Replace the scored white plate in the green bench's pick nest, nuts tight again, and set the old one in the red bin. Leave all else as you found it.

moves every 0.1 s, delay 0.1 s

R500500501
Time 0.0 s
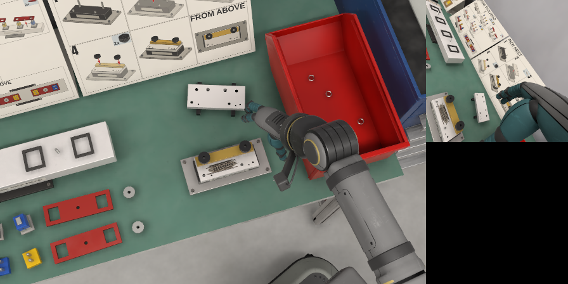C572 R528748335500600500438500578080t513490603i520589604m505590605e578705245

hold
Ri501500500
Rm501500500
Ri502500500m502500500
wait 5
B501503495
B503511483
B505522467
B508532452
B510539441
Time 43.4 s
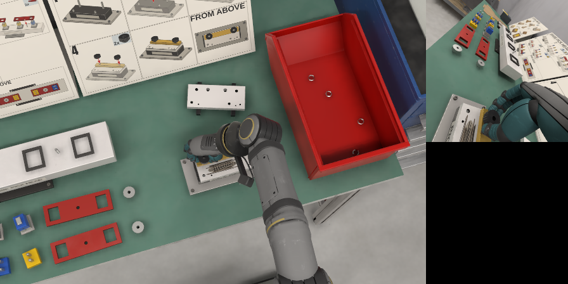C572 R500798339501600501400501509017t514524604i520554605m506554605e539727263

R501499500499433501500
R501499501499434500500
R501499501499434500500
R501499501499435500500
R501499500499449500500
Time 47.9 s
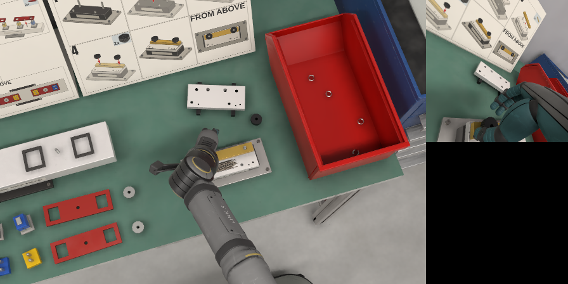C572 R502797341499600500540500591038t519511605i520562605m505562605e530725251

R517500499500533499500t493502500
R515500501499532500500t496505500
R512500503499532500500t498507500
R509500504500533500500t500508500
R505500505500533500500t502508500
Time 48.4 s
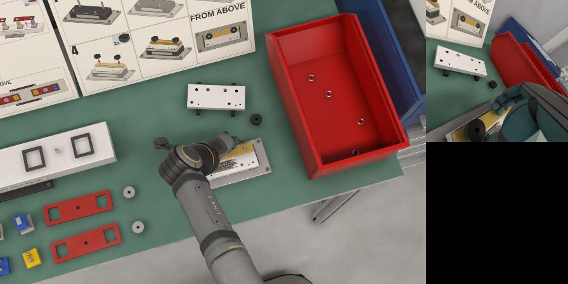C572 R508797341499600500580500560039t508510605i520562605m505562605e523728254

R501500505500533500500t505508500
R498501506500533500500t508507500
R494501504500532500500t510504500
R491502501499533500500t510499500
R489502497499533500500t508495500
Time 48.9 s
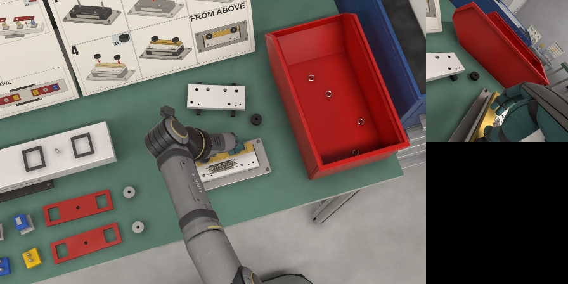C572 R509797342500600501599500514024t511524603i520562605m505562605e513736263

R488501494499533500500t504493501
R489500490500532500500t500492501
R491500487500532500500t498493501
R490500490500525501500t496493501
R487500497499514501500t493494501
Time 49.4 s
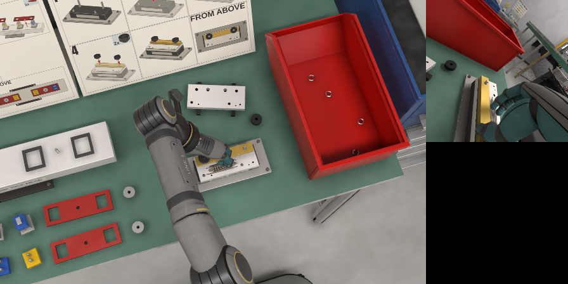C572 R504797339501600501593500464031t521517604i520562605m505562605e508746272

R489500501t491497500
R494500502t494500500
Rt498503500
hold
hold
R502499500
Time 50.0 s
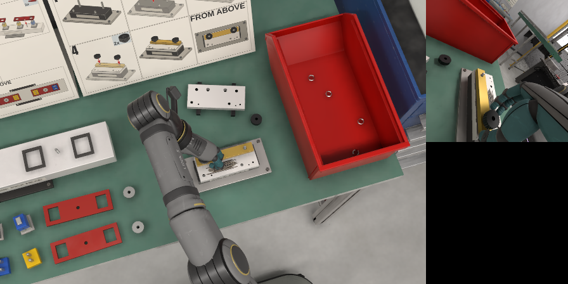C572 R500797339500600500590500457033t513516605i520562605m505562605e507750276

R506499494
R510499487
R511499484
R512500486
R513500491t500507499
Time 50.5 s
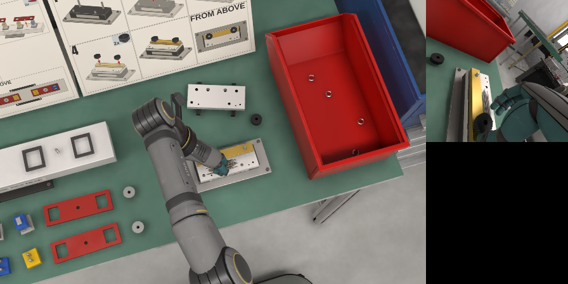C572 R503797335500600500590501457038t513510605i520562605m505562605e508746272

R515499497t501509499
R515499503t503510499
R515499508t505510499
R510500512t506507500
R506500515t509505500
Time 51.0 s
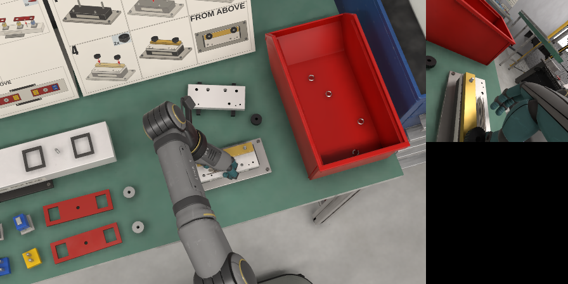C572 R508797334500600500590500457029t507520603i520562605m505562605e510742269

R500500516t509500501
R494500513t506496501
R490500508t503494501
R488500503t501494501
R488500498t498492501
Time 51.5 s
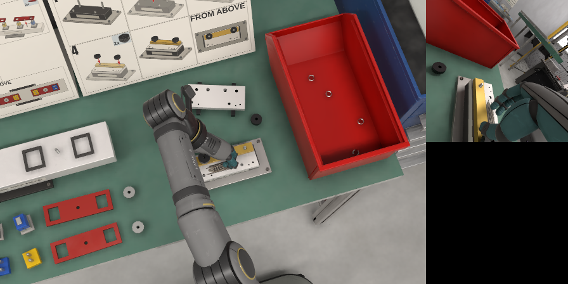C572 R507797339500600500590500457026t518522604i520562605m505562605e509747274

R488500495t496493501
R486500497500500500500t494492501
R486500500t492494500
R490500501t491497500
Rt496501500
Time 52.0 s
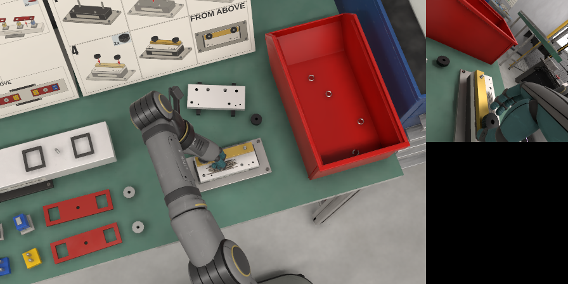C572 R501797338500600500590500457035t514514605i520562605m505562605e507749275

R500499501t499503500
hold
hold
R506500493
R510500486
R512499483
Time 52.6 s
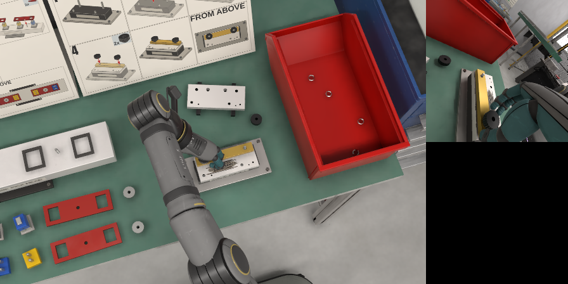C572 R501797338500600500590500457032t512516605i520562605m505562605e507750275

R512499486
R513500491t500506499
R515500497t502509499
R515499503t504509499
R514499509t505509499
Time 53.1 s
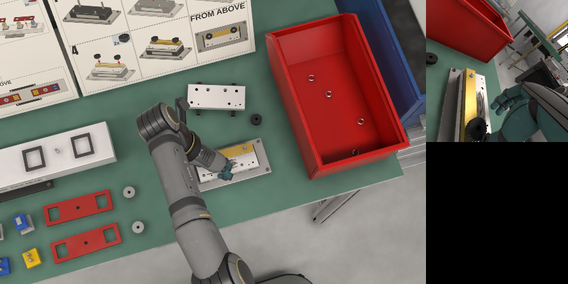C572 R505797333500600500590500457037t509512604i520562605m505562605e509743269

R510499513t507507500
R507500515
R500500515t509499501
R494501513t506496501
R490500508t503494501
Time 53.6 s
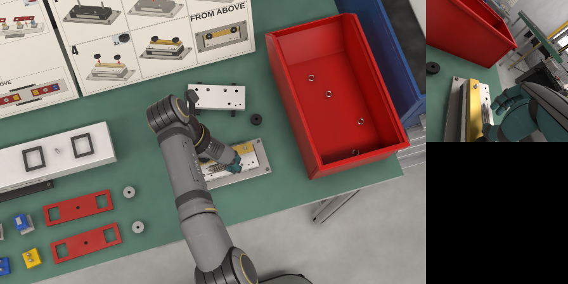C572 R509797338500600500590500457024t516524603i520562605m505562605e509746273

R488500503t500493501
R488500498t498493501
R488500495t496494501
R487499497t494494501
R486499500t491495500
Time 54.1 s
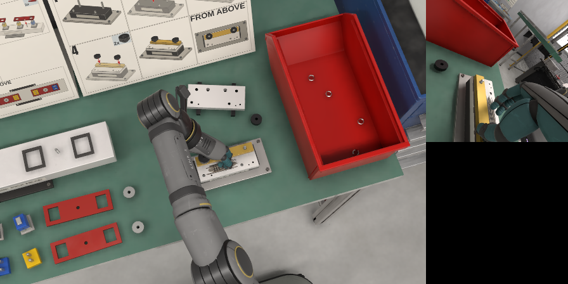C572 R504797339500600500590500456030t521519604i520562605m505562605e508748275

Rt490498500
R496500502t496501499
Rt499502500
Rt501503500
hold
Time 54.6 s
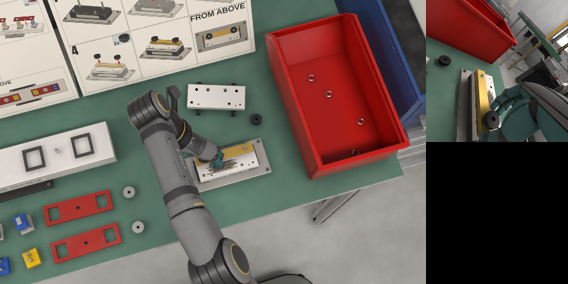C572 R500797339500600500590500457032t512517605i520562605m505562605e507750276

Rt501503500i500497500m500497500
R501500500500499500500t501506500i500495500m500495500
R501500500500498500500m500495500
R501499500500497500500t500505500i500495500m500495500
R501499500500496500500t500505500i500495500m500495500
R501499500500495500500t500500499i500495500m500495500
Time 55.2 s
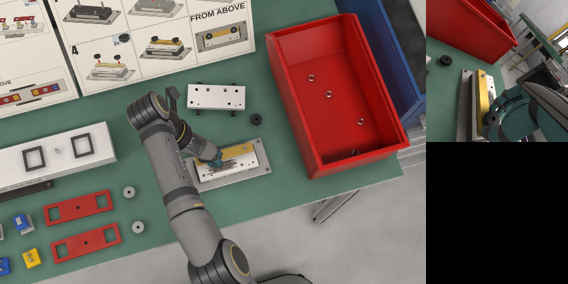C572 R500797339500600500591500459022t513521605i520556605m505556606e507750276

R501499500500489500500t500504499i500498499m500498499
R500499500500472500500t501512497i500496499m500496498
R500499500500454500500t502519494i499493497m500493496
R501499500500441500500t502520493i499492497m500492496
R501499500500437500500t501519494i498491497m500490496
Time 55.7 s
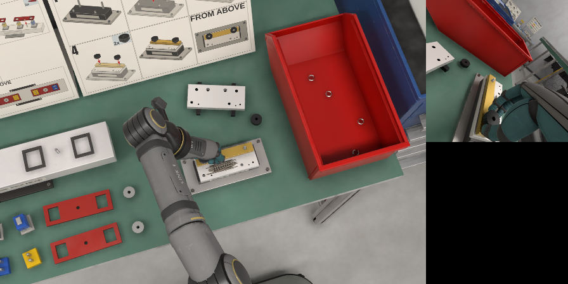C572 R500797339500600500600500497018t513523604i520554605m505554605e507744269

R501499500500435500500
R501499500500435500500m500491497
R501499500500435500500m500492497
R501499500500436500500
R501499500500438501500
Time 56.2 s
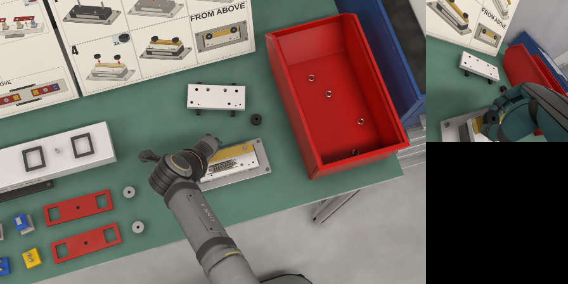C572 R500797339500600499556500583018t514523604i519554605m505554605e524727252

R501499500500440501500
R501499500500446501500
R501499500501452501500
R501499501501457501500
R502499501500459500500t499517494i499490497m500490496
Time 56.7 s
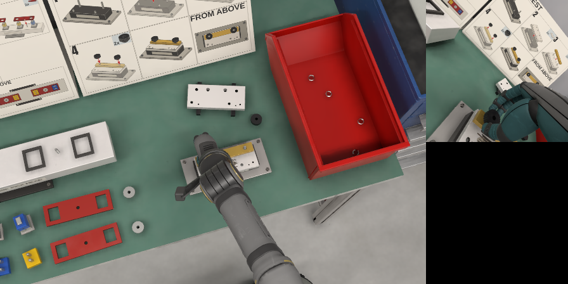C572 R500797338501600499474501597018t514524604i520555605m505555605e540723247

R501499501500459500500
R501499501499457501500
R501499501499452502500
R500499502499444502500
R500499502500438502500
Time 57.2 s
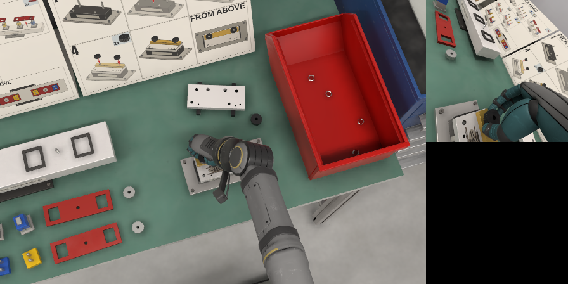C572 R501797338502600500419502559018t513525604i520555605m506555605e538724252

R500499501500435502500e478522549
R500499501499435501500
R500499501499435501500
R500499501499435500500
R501499501498436501500
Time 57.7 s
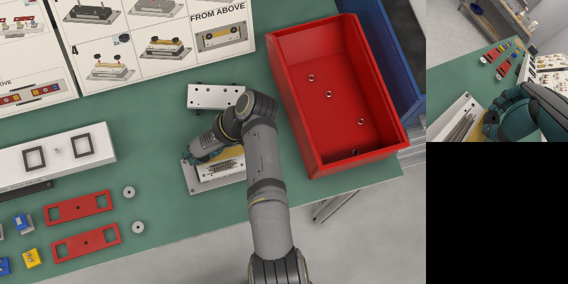C572 R500797339501600501406501465018t513524604i520554605m506555605e530733272

R501499500498448500500
R501499500498464500500
R501499500499477500500
R501499500499483500500
R501499500500485500500
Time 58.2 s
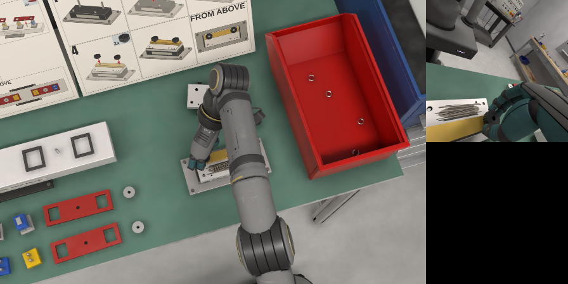C572 R500797339500600500446500416018t513524604i520554605m506555605e527746286

R501499500500485500500
R501500500500485500500e501510508
R500501499499485500500e511510511
R501499500499487500500e521510513
R501496500500491500500e524508513
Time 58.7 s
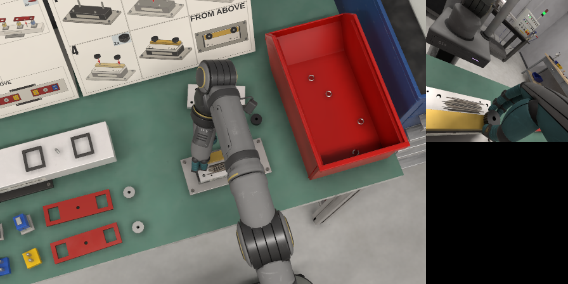C572 R500797339501600500467500405018t512523604i520554605m506554605e527751289

R501494501501496501500e521506509
R501494501e514503505
hold
R501495500
hold
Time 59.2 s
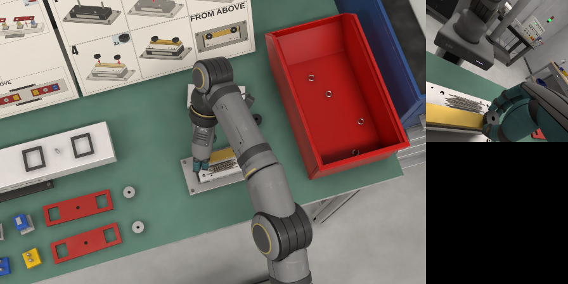C572 R500796339500600500473500404018t512524604i520555605m506555606e535753293

hold
R501499500
Rt502518494m499489495
hold
hold
R501499500
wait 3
Rt502515496i499492498m500491496
R501497500500501500500t501506498i499497499m500496498
R500495500500504500500t500499500i500501500m500501500
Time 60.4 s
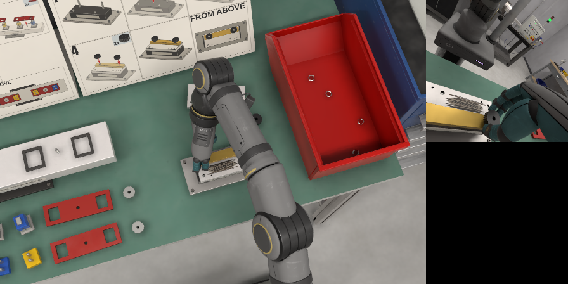C572 R500796339500600500473500404018t512524604i520555605m505555605e535753293

R500495500500521500500t500499500i500501500m500501500
R500496500500542500500t500498500i500501500m500501500
R501498500500558500500t500498500i500502500m500502500
R501499500499565501500t500496500i500504500m500505500
R501500500500567501500t500496500i500504500
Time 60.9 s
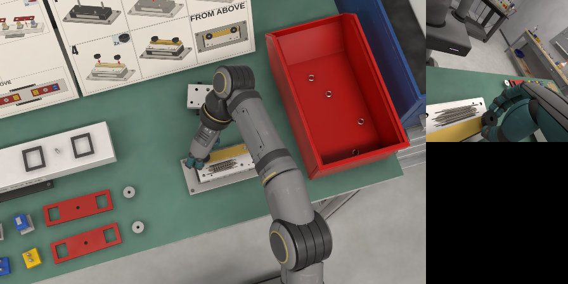C572 R500795339501600501429501429024t512521604i520558605m505558606e541745288

R501500500500567501500
R501500500500567501500m500501500
R501500500500568501500
R502500500500568500500
R502500500500567500500
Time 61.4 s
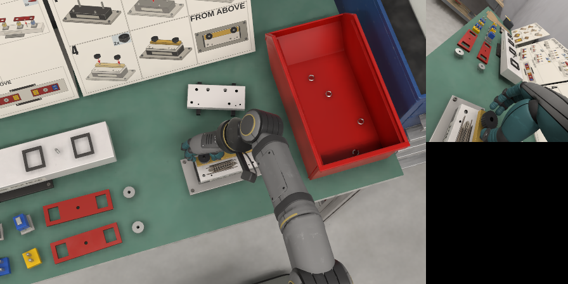C572 R500796339501600499403501524031t512518604i520561606m505562606e545728265

R501500500501560500500
R500500500501552501500
R500500501501546501500
R500499501501544500500
R499499501501543500500
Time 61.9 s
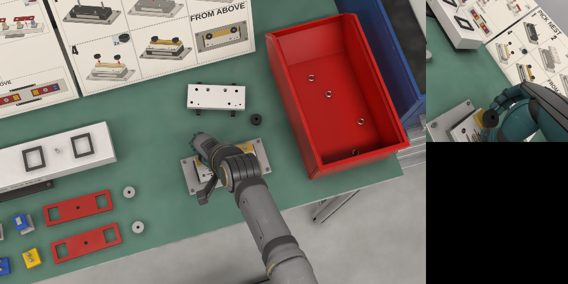C572 R501796338500600499455501589031t512518604i520561606m505562606e542723249

R499499501501543500500
R500500501501548500500
R500500502501556500500
R500499502501563500500
R501499502501567499500
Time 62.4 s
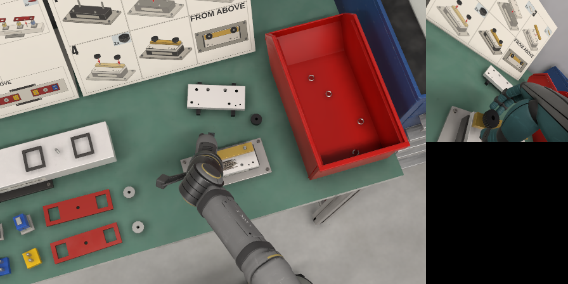C572 R500796338499600499527502596031t512518604i520561606m505562606e539724251

R501500501500568499500
R501501500500568499500
R500502500500567499500
R501502499499567499500
R500502499499552499500
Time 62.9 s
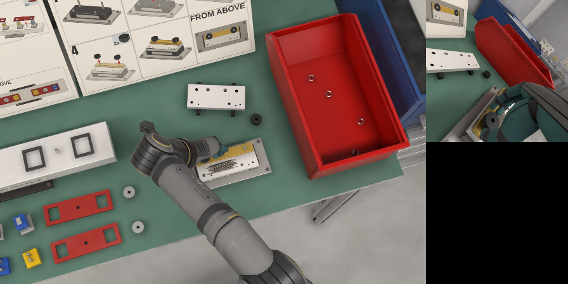C572 R500796339499600501596501526031t512518604i520561606m505562606e528732269

R500501499499530499500
hold
R501500499499503500500
R501500500
hold
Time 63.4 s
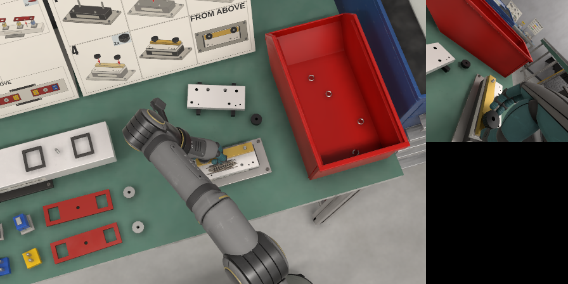C572 R500796339500600500599500490031t512518604i520561606m505562606e522741277

Ri500499500m500498500
R501500500500499500500t501505501i500494500m500494500
R501500500500498500500
R501499500500497500500t501505500i500494500m500494500
R500499500500497500500t500506500i499494500m500494500
R501499500500495500500t500501500i499494500m500494500
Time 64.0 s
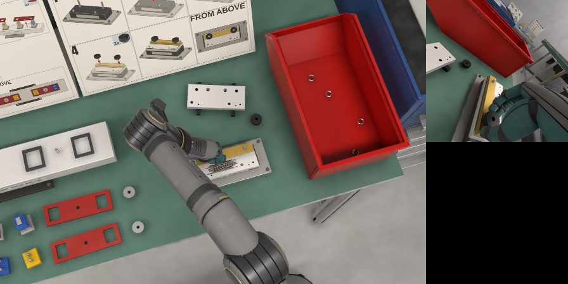C572 R500797339500600500600500491022t513521605i521556606m505556606e522740277

R501500500500493500500t500505499i499497499m500497499
R500500501500480500500t501512496i499495498m500495497
R500500501500462500500t501520493i499492496m500492495
R500499500500446501500t501521493i499491497m500491496
R501499500500439500500i499490497m500490496
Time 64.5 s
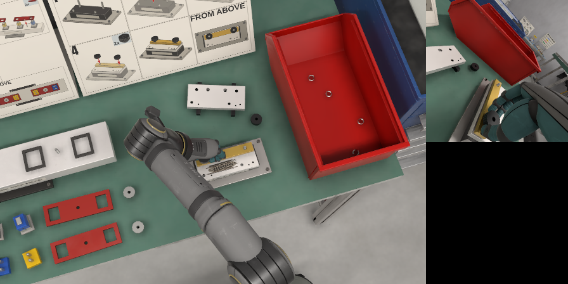C572 R500797339500600500599500515019t513522605i520554605m505554606e524736273

R501499500500437500500
R501499500500437500500
R501499500500437500500
R501499499500437500500
R501499499500441501500
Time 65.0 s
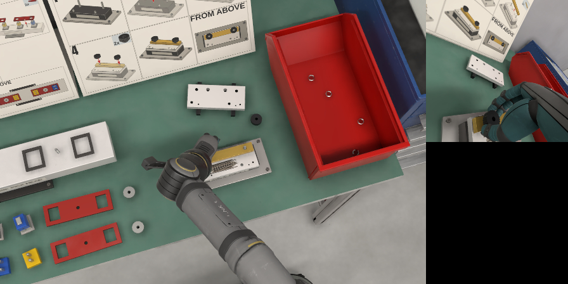C572 R500797339500600499535501594018t513523604i521553605m506554605e538724252

R501499500500449501500
R501499501501455501500
R501499501500458501500
R502499501500458501500
R501499501500458501500
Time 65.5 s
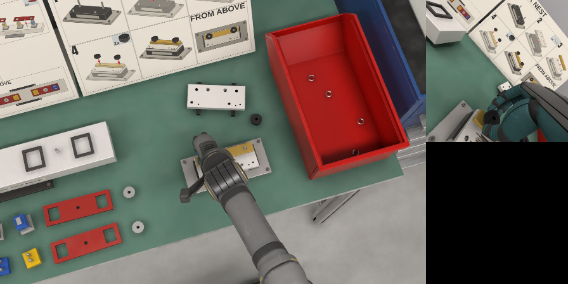C572 R500797338501600499467501594018t512524604i521554606m506555606e542723248

R501499501500454501500
R501499501499446501500
R501499501499440501500
R500499501499437502500e511517550
R500499501499436502500
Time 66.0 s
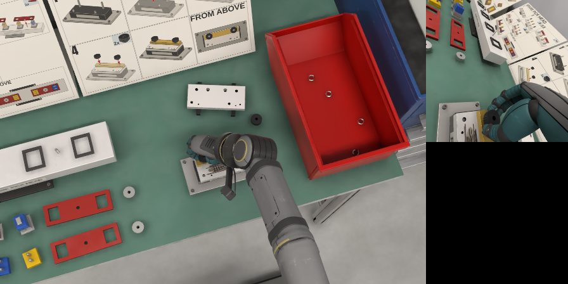C572 R500797339502600500411502546018t512524604i521554606m506555606e544725258

R501499501499437501500
R501498501499450501500t503518494m499489495
R501496501499471501500
R501495500
hold
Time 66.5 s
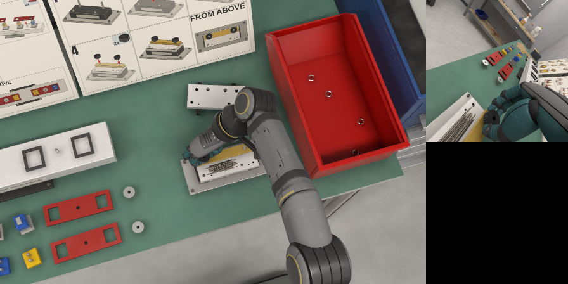C572 R500796339500600501406500466018t513524604i521554605m505555605e546735277

hold
hold
R500496501
R498492500500501500500
R485490496500504500500
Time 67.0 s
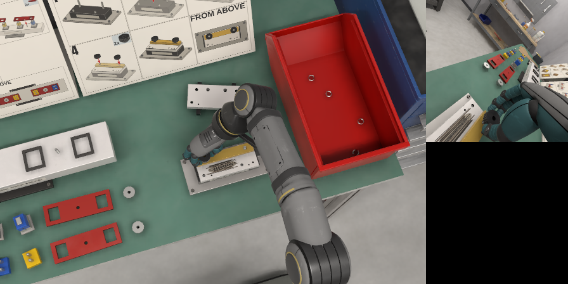C572 R500795339500600500407500464018t513523604i521554605m505554605e546735277

R469491490500509500500
R452495485500514500500
R443501483500519500500
R448515484500526500500
R461529488500533501500
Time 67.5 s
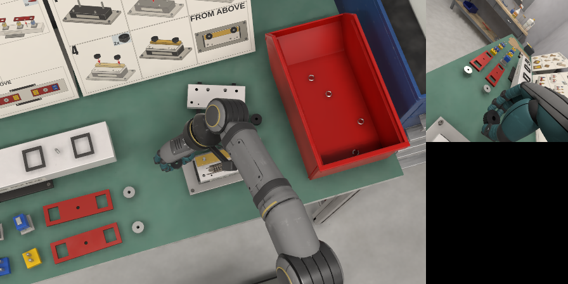C572 R483793334501600500402501482018t513523604i521554605m505554605e542732273

R479538493500536501500
R492540497500535501500
R499535500500530500500
R501528500501523500500
R501517500501513500500
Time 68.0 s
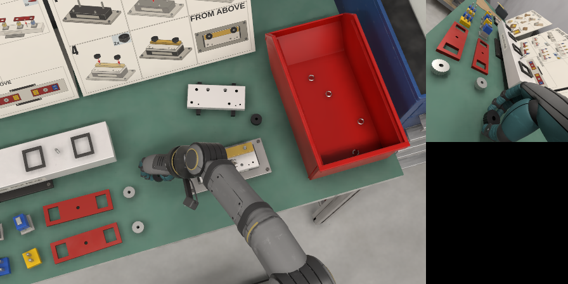C572 R475808331500600499405501532018t513523604i521554605m505554605e539729266

Ri497489496m500490496
hold
hold
hold
R501499501t501510498i499495499m499495499
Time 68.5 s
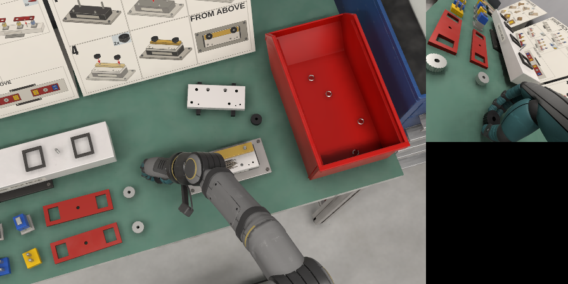C572 R475812331500600500408500539018t513523604i520553605m506554605e538728265

R500498501t500501500i501500500m499500500
Rt500499500i500501500m500501500
Rt500499500i500502500m501502500
Rt500498500i500502500m501502500
R501499500t500498500i500503500m500503500
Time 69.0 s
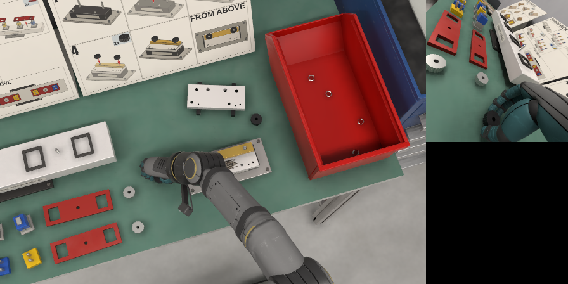C572 R475811331500600500408500539022t513521605i520555606m506556606e538728265

R501498500t500492500i500509500m500508500
R501494500500501500500t500492500i500511500m500510500
R500480500500502500500
R502465501500504500500
R510454503500509500500
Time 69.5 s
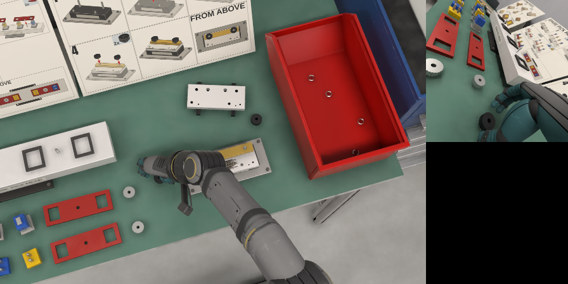C572 R476805331500600500409500541041t513513605i520567606m506567606e538727262

R520452506500515500500
R533465510500523500500
R543480513499529500500
R550493515499533500500
R552498516500534500500
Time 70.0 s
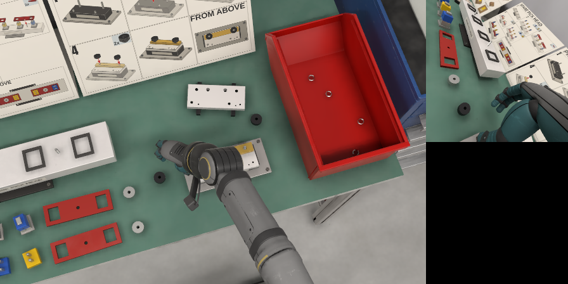C572 R488792335500600500425500566042t513512605i520567606m506567606e541724253

R551499516500533500500
R547499515500531500500
R540500513500527500500
R531501510500523500500
R519500506501514499500
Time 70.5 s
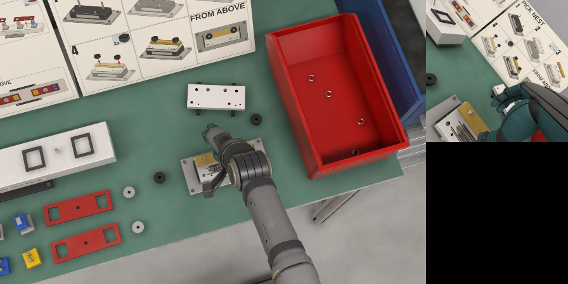C572 R508792341499600499463500593042t513512605i520567606m506567606e543722246

R509500503501507499500
hold
hold
hold
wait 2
R500500500
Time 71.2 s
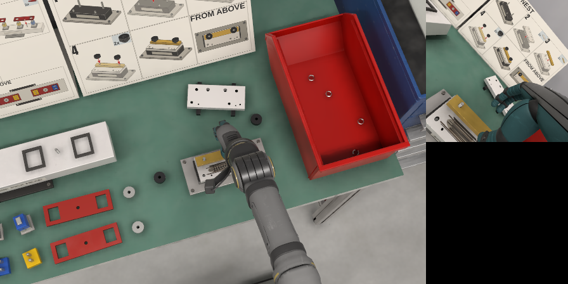C572 R512792342500600500472500596042t513512605i520567606m506567606e543722246

R500500500499500500500
hold
hold
R500500501
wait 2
R500510500t500506500i500495500m499494500
R500520500
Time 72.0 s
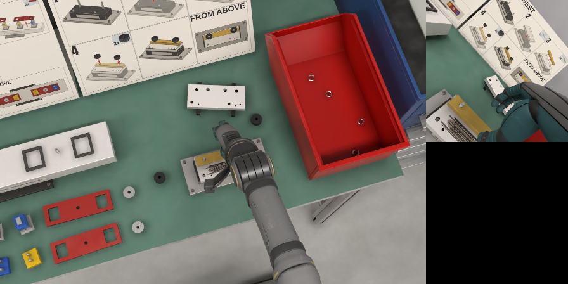C572 R511792342500600500472500596042t513512605i520567606m506567606e543722246

R500524500t500506500i500495500
R500520501t500505500i500494500m500494500
R500513500t500505500i500494500m500494500
Ri500494500m500494500
Rt500505500i500494500m500494500
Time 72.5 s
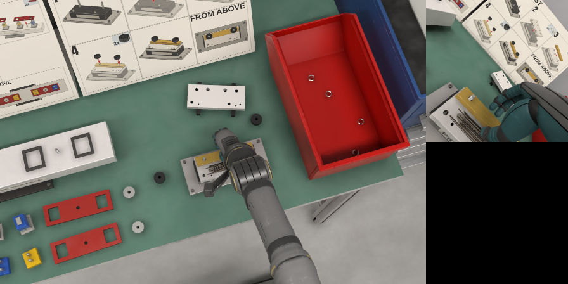C572 R511800342500600500472501596025t513520605i520558606m505558606e543723249

Rt500505500i500494500m500494500
Rt500505500i500494500m500494500
Rt500501499i499498499m500498499
Rt500509497i499495498m500495497
Rt501517494i498492497m500492496
Rt502523492i498489496m500489495
hold
